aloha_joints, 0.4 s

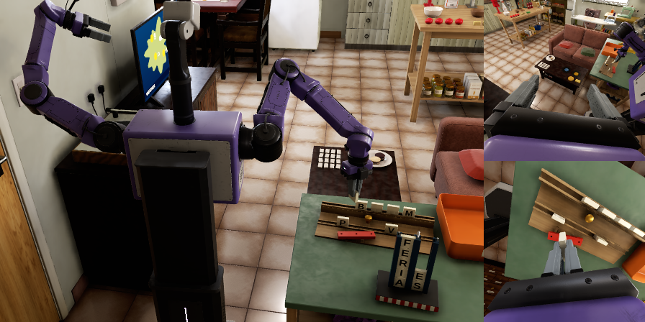R joints 116 2 -72 129 99 -71 47, 193 -543 181, 1 0 -100, 47 -88 0, 10. L joints 148 71 70 70 117 110 -91, 480 377 652, 36 -82 -43, -93 -34 -13, 94. Torso joints 819. Base. Camera -1214 -348 1148, 85 12 -52, 12 -99 -3
[2.575, 1.231, 1.215, 1.222, 2.035, 1.921, -1.580, 1.00, 2.028, 0.042, -1.260, 2.253, 1.730, -1.230, 0.818, 0.11, 0.819, 0.000, 0.000, 0.000]

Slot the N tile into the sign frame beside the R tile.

[2.574, 1.236, 1.215, 1.227, 2.035, 1.919, -1.579, 1.00, 2.088, 0.303, -1.513, 2.148, 1.624, -1.335, 1.391, 0.00, 0.821, 0.000, 0.000, 0.000]
